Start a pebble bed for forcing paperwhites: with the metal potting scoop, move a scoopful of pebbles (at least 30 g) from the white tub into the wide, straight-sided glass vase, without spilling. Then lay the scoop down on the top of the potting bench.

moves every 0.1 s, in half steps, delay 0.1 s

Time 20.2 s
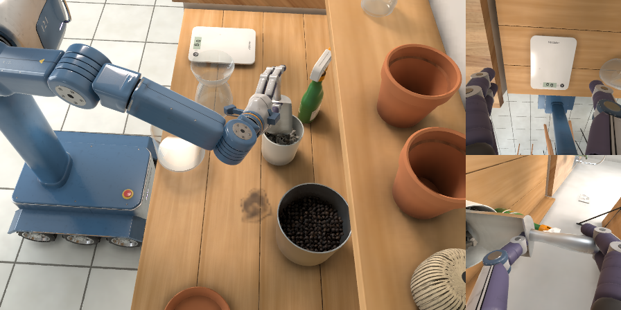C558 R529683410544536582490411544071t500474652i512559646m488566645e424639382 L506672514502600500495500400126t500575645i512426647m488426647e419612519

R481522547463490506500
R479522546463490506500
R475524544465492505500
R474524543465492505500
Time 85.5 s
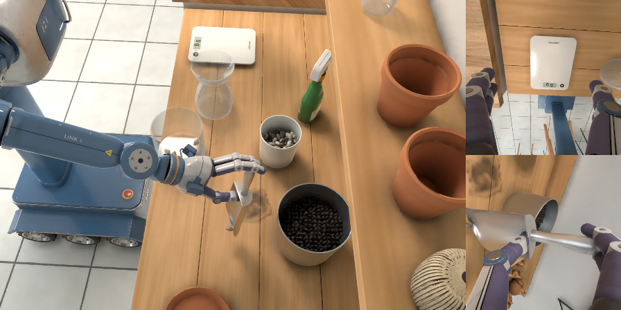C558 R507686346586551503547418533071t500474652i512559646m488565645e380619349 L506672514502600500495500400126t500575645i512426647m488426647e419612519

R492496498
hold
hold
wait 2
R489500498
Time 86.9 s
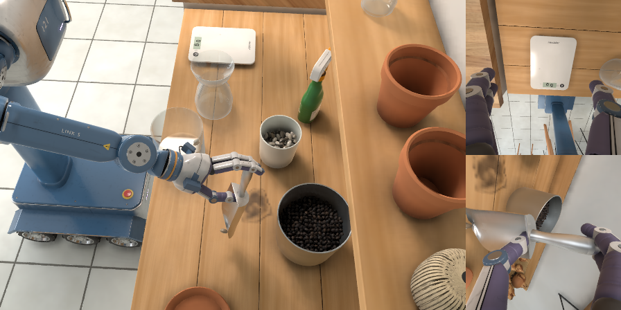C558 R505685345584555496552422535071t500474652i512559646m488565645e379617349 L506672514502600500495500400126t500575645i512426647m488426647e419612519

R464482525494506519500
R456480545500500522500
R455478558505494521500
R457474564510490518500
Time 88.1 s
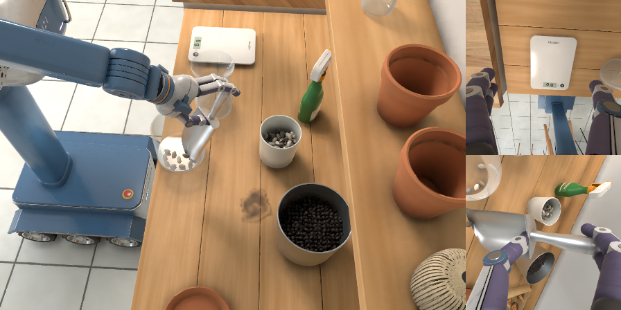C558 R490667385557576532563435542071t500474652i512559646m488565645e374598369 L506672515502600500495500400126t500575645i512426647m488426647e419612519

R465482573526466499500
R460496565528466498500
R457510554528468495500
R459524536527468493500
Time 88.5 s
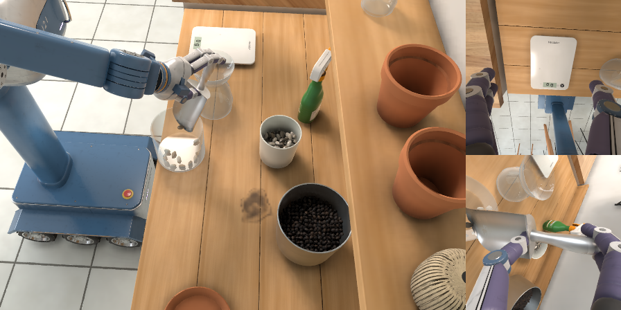C558 R484664402547567558552426543071t500474652i512559646m488565645e374598369 L506672515502600500495500400126t500575645i512426647m488426647e419612519

R461536515526466489500
R464544491529470485500
R464548466532476483500
R463546447538482481500
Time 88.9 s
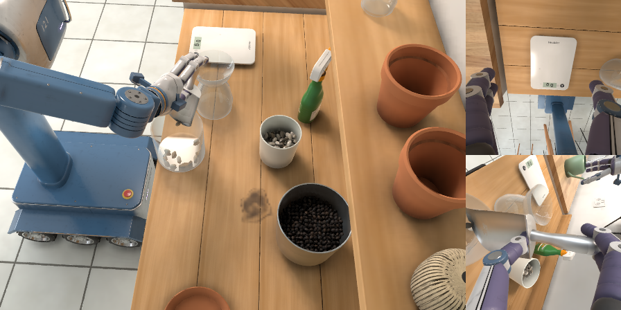C558 R477672405536548580535414537071t500474652i512559646m488565645e377607359 L506672515502600500495500400126t500575645i512426647m488426647e419612519

R462540439545488481500
R461530437547496480500
R460524435550504477500
R457514438550510477500
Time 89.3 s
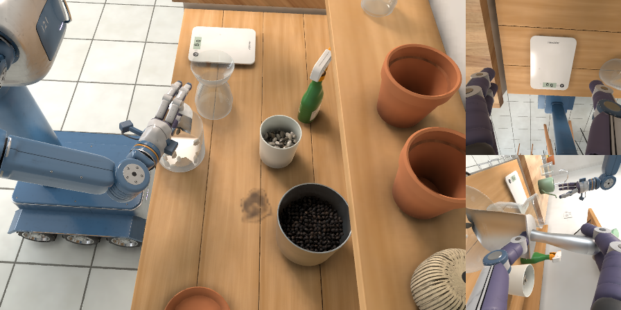C558 R470680393535513593517402507071t500474652i512559646m488565645e376628341 L506672514502600500495500400126t500575645i512426647m488426647e419612519

R449506438550512477500
R446498443549514476500
R441490443551518475500
R440484445548520474500
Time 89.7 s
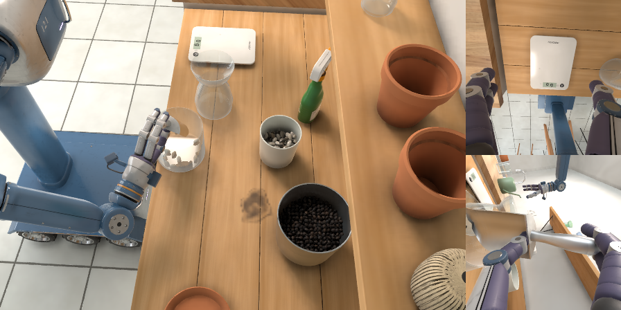C558 R462681381542470586497405469071t500474652i512559646m488565645e370647332 L506672514502600500495500400126t500575645i512426647m488426647e419612519

R436482442547522472500
R443482450538520478500
R462484470521512488500
R488488504497498502500
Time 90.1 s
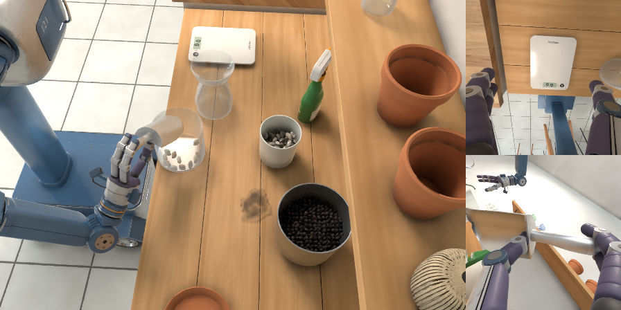C558 R453679369545439565474422444071t500474652i512559646m488565645e365657330 L506672514502600500495500400126t500575645i512426647m488426647e419612519

R520494540468480520500
R542496564447472532500
R548496569437474539500
R545492568434478538500
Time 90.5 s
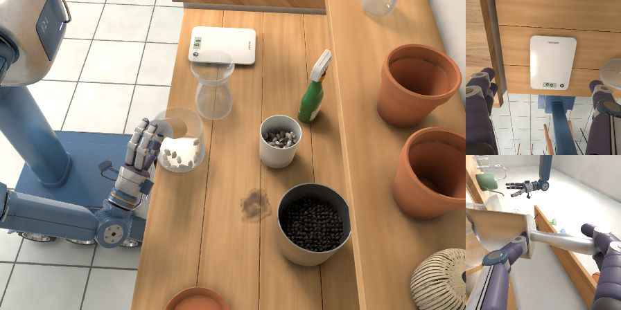C558 R461681380542465584494407464071t500474652i512559646m488565645e368651331 L506672514502600500495500400126t500575645i512426647m488426647e419612519

R540482572430484536500
R528478565438490531500
R511484536465496517500
hold
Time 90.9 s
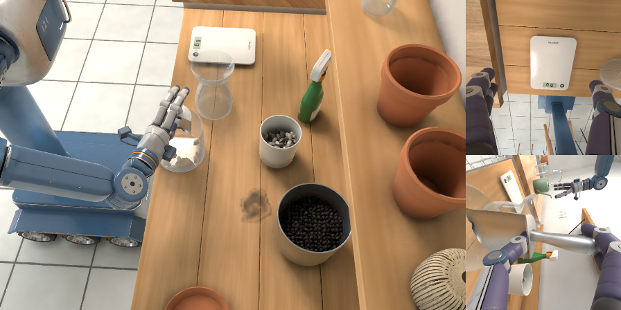C558 R471680394535515593518402509071t500474652i512559646m488565645e375631339 L506672515502600500495500400126t500575645i512426647m488426647e419612519

R490496492
hold
R492484503493498505500
R503458529478494510500
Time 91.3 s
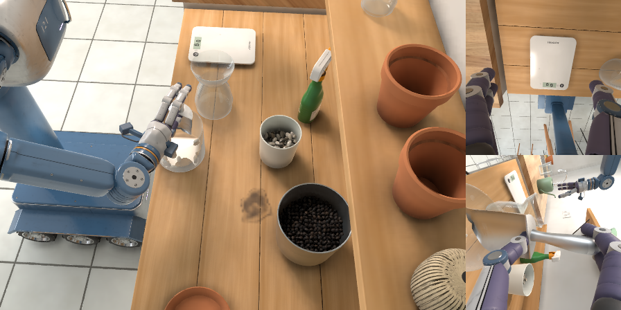C558 R471679394534517592519402511071t500474652i512559646m488565645e376629341 L506672514502600500495500400126t500575645i512426647m488426647e419612519

R510434549461490515500
R510422554453490516500
R510432535450494513500
R509460496447496508500
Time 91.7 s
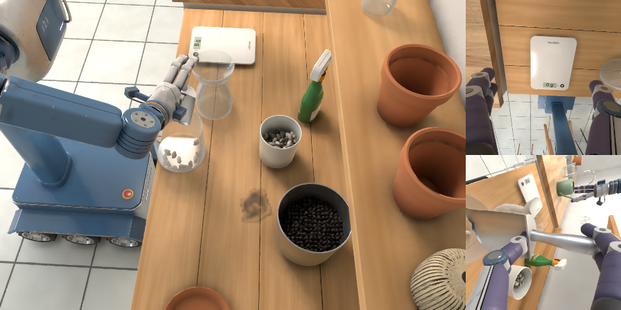C558 R475667404525546585527412540071t500474652i512559646m488565645e379611355 L506672515502600500495500400126t500575645i512426647m488426647e419612519

R512496458447496505500
R517524430447496500500
R517548423448496502500
R516570421449496507500
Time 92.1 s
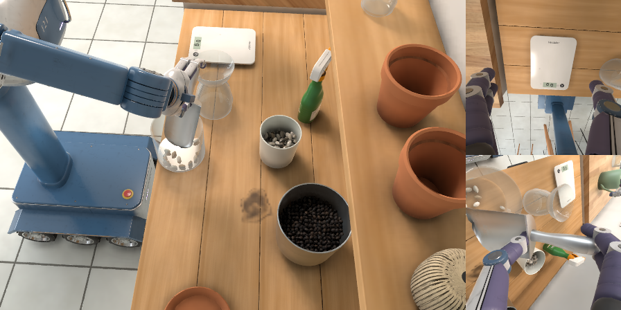C558 R478669394521576561527435571071t500474652i512559646m488565645e383602368 L506672514502600500495500400126t500575645i512426647m488426647e419612519

R515586424450496508500
R513594428454496508500
R510598430455496509500
R508598434456496511500
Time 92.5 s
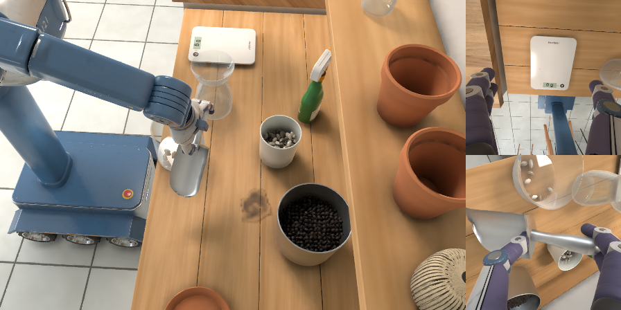C558 R483688377514594531526467591071t500474652i512559646m488565645e392605372 L506672515502600500495500400126t500575645i512426647m488426647e419612519

R505594438460496509500
R503592442462496509500
R501586448465494510500
R499578457467494508500
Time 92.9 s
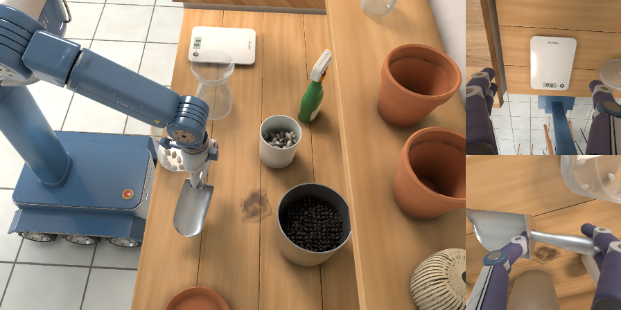C558 R485708364506600503524496597071t500474652i512559646m488565645e403612375 L506672514502600500495500400126t500575645i512426647m488426647e419612519

R496568466473496507500
R496562473477496506500
R496552483479496505500
R495544489479496505500
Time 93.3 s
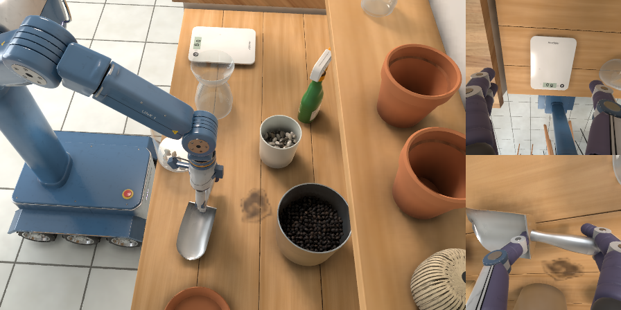C558 R486723357500599485520515597071t500474652i512559646m488565645e412620378 L506672514502600500495500400126t500575645i512426647m488426647e419612519

R495530493481496504500
R495512496
hold
hold
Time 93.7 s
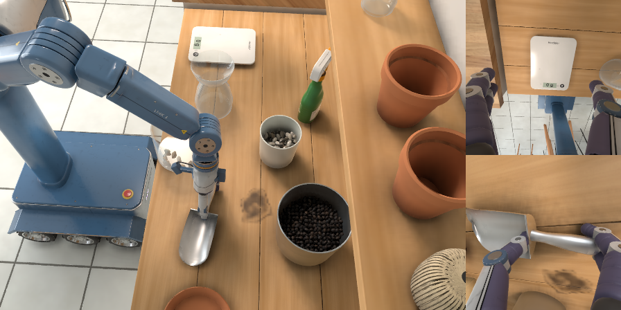C558 R487729356499597475517525595071t500474652i512559646m488565645e417624382 L506672515502600500495500400126t500575645i512426647m488426647e419612519

hold
hold
R494496499498500501500
hold
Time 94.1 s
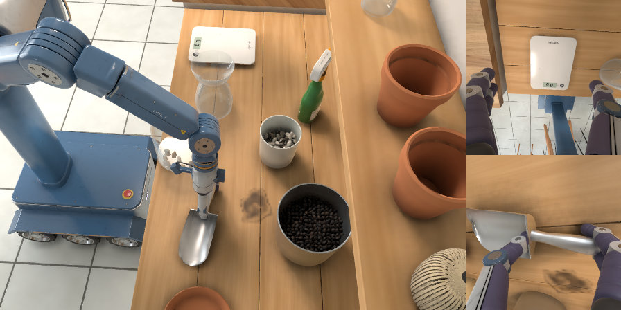C558 R486729356499597475517525595071t500474652i512559646m488565645e417624382 L506672514502600500495500400126t500575645i512426647m488426647e419612519

hold
R493496497
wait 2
R494498499t500512496i500490502m500485503
R494502499t500505499i500496501m500494502
Rt500499500i500501500m500501500
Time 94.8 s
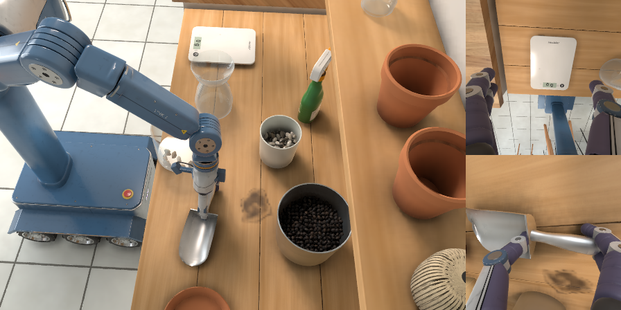C558 R486729356498597475517525595071t500474652i512559646m488565645e417625382 L506672514502600500495500400126t500575645i512426647m488426647e419612519

Rt500499500i500504500m500504500
R494498499t500497499i500506500m500506500
R494496502t500485495i500516500m500511500
R496494505t500468490i500513500
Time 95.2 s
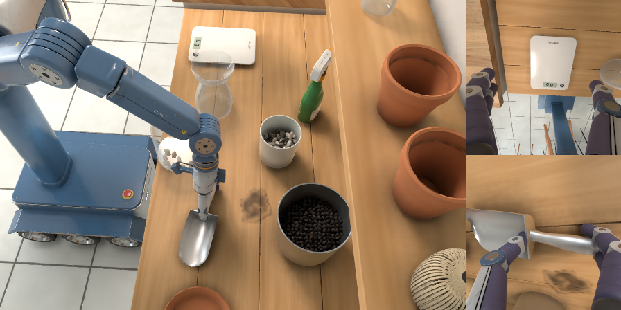C558 R486729356498597475517525595077t500470652i512560646m488569645e417625382 L506672514502600500495500400126t500575645i512426647m488426647e419612519

R495492506t500461493i500512500m500504501
R496486505t500466496i500509498m500498501
R496476505t500481500i500502500
R496460505t500493501i500499500
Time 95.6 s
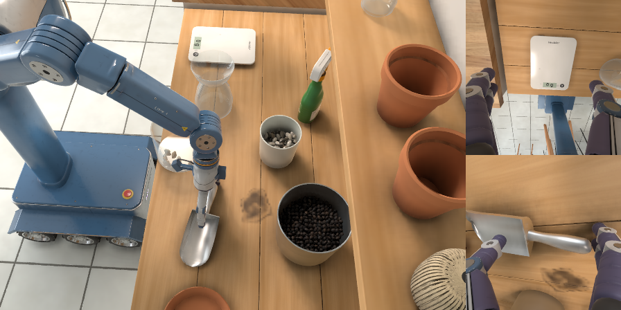C558 R487727357498597474517525595126t500433645i512576646m488577646e417624383 L506672514502600500495500400126t500575645i512426647m488426647e419612519

R493446505t500498501i500497501
R489428505
R483418507i500499500
R479412508
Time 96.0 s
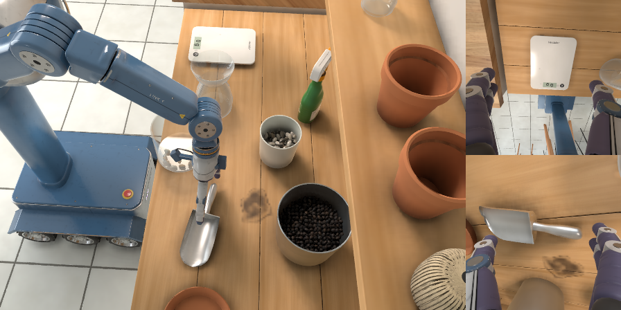C558 R487717359498597474517526595126t500425646i512575646m488574646e413618385 L506672514502600500495500400126t500575645i512426647m488426647e419612519

R476414507
R475426505
R478438503
R484466501
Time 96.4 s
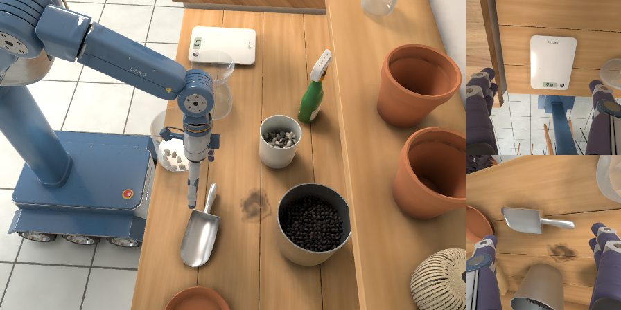C558 R483699361499597474517526595126t500424646i512574646m488574646e405608385 L506672514502600500495500400126t500575645i512426647m488426647e419612519

R493488500
hold
hold
hold
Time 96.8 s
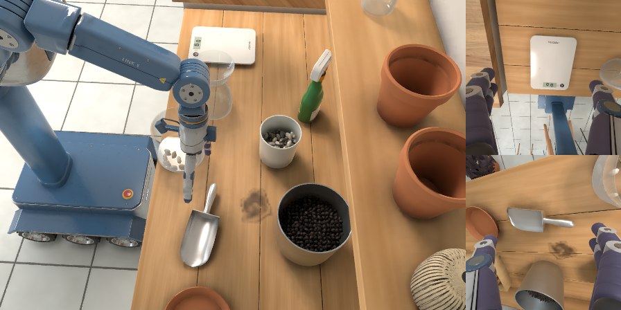C558 R482695361498597474517526595126t500424646i512574646m488574646e403606386 L506672514502600500495500400126t500575645i512426647m488426647e419612519

hold
hold
hold
hold
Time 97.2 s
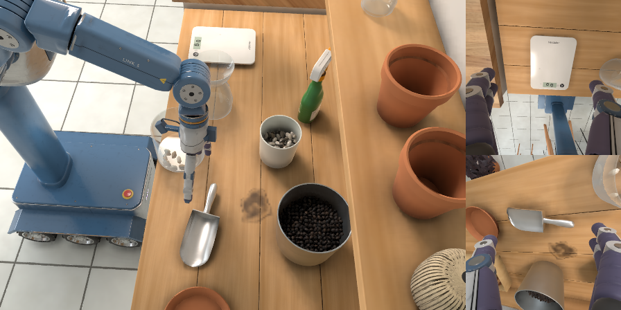C558 R482695361498597474517526595126t500424646i512574646m488574646e403606386 L506672514502600500495500400126t500575645i512426647m488426647e419612519

hold
hold
hold
hold
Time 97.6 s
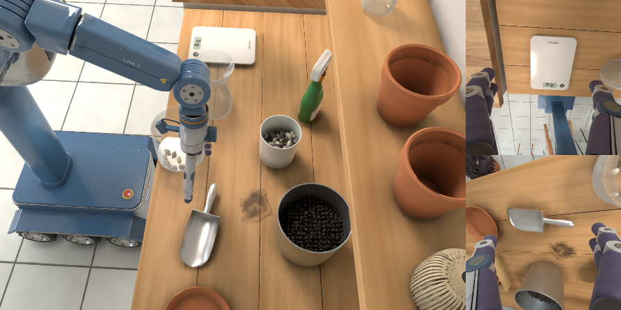C558 R482695361498597474517526595126t500424646i512574646m488574646e403606386 L506672514502600500495500400126t500575645i512426647m488426647e419612519

hold
hold
hold
hold
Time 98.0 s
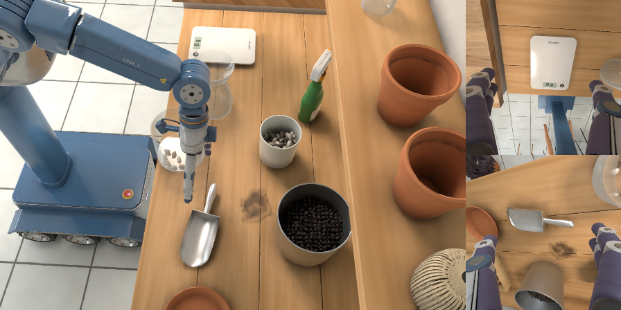C558 R482695361498597474517526595126t500424646i512574646m488574646e403606386 L506672514502600500495500400126t500575645i512426647m488426647e419612519

done
